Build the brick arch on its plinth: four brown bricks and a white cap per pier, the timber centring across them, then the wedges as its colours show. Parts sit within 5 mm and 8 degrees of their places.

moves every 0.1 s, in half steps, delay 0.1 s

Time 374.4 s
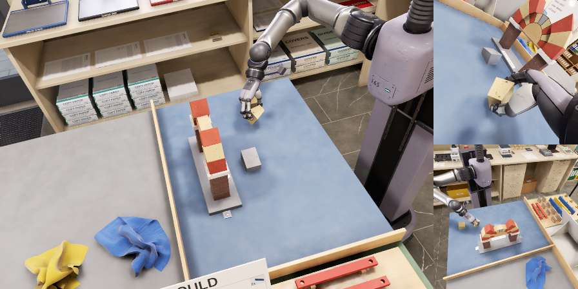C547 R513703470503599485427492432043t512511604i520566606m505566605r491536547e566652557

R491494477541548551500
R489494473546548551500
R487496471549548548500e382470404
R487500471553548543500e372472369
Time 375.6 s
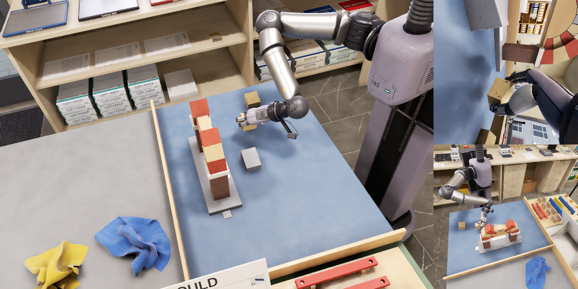C547 R508707464470570565405482475043t513511604i520566606m505566605r491536547e530643506

hold
hold
hold
R503512497500498500500e499498492
R503522497e498490480
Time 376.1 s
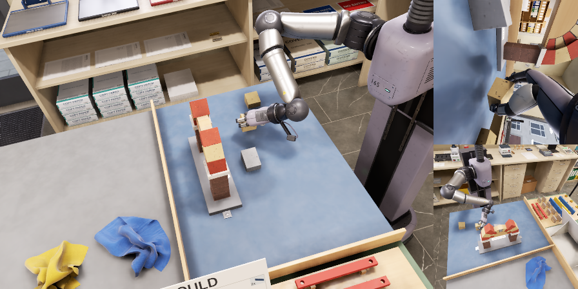C547 R508708464470570565405483475043t513511604i520566606m505566605r491536547e529642505

R503528497500498500500e498492477
R501526498e498494480
R503520500e499494479
R503514500e500492482
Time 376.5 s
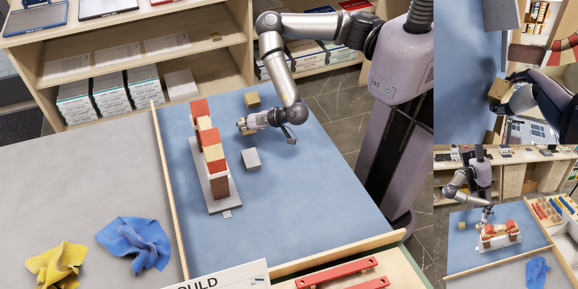C547 R508712463470570565405483474043t513511604i520566606m505566605r491536547e529641501

R503508497e500490484
Re500490487
hold
R503500500
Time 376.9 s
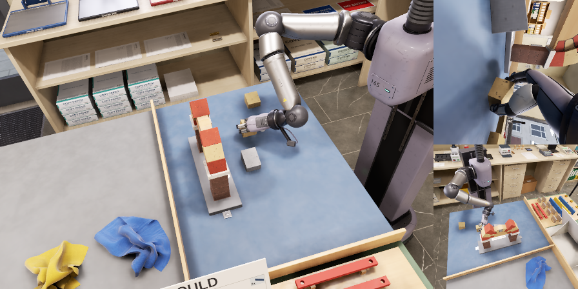C547 R508714463470570565405483474043t512511604i520566606m505566605r491536547e529639498

hold
hold
Rt500512499i500495500m500494499e501494496
Rt501500500i500499500m500499500
R503498500t500498500i500501500m500501500e502484488
